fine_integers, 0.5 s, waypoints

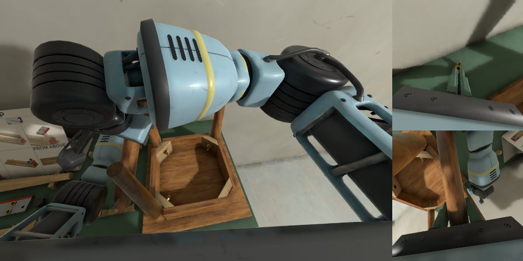R 404 140 339, 42 8 -90, 29 93 22, 36. L 699 204 26, 50 -27 -82, -49 -87 -1, 3. Base. Camera 171 -3 613, 66 -3 -75, -5 -100 0
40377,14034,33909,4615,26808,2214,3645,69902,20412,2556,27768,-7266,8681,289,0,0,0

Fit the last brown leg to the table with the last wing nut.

40943,12854,34731,4635,26845,2252,2664,68398,21130,6111,27482,-8386,8925,0,7,44,5
